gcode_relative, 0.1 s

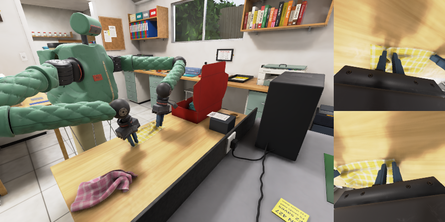R 587 -299 17, 9 23 -97, -24 -94 -24, 16. L 639 -108 35, -8 -22 -97, -24 -94 24, 16. Base. Camera 1003 -838 468, -36 85 -39, 92 38 -2

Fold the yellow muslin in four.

T1 G91 G1 X0.0 Y0.0 Z0.0 A0.0 B0.0 C0.0 S16.0
T2 G91 G1 X1.1 Y-0.7 Z-1.2
